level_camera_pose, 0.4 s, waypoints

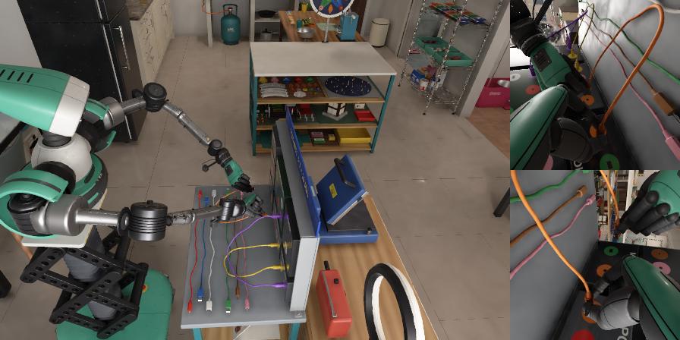R 46 993 959, 76 65 4, -4 0 100, 1, tips 17 37 124, 15 61 126, 7 45 62, -11 43 56, -22 42 51. L -8 975 1095, 76 65 5, -7 0 100, 2, tips 16 -34 124, 16 -58 126, 7 -45 63, -10 -43 56, -22 -42 51. Base. Camera 1840, 1 62 78, 100 -2 0
R511748490576565504496500600001t500500500i500500500m500500500r500500500l500500500 L498744524576565505493500600002t500500500i500500500m500500500r500500500l500500500 B500500500

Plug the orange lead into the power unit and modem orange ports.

R514748490575566511485500599000t500510497i502490497l501499500 L498744524576565505493500600000t501491498i502510497r500501499
